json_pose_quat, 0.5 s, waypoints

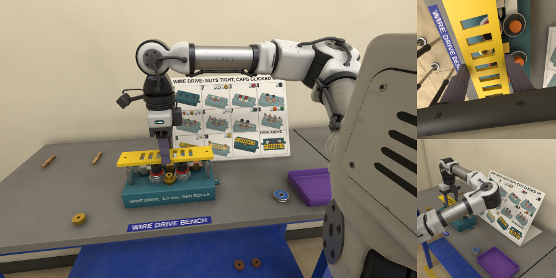R 587 243 142, -1 0 -100, 100 1 -1, 54. Base. Camera 143 184 412, 88 -9 -47, -11 -99 -1
{"arm": {"position": [0.587, 0.243, 0.142], "rotation": [0.004, -0.704, -0.710, 0.000], "gripper": 0.054}, "base": [0.000, 0.000, 0.000]}

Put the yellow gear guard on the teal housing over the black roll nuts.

{"arm": {"position": [0.587, 0.244, 0.128], "rotation": [0.007, -0.707, -0.707, 0.000], "gripper": 0.044}}
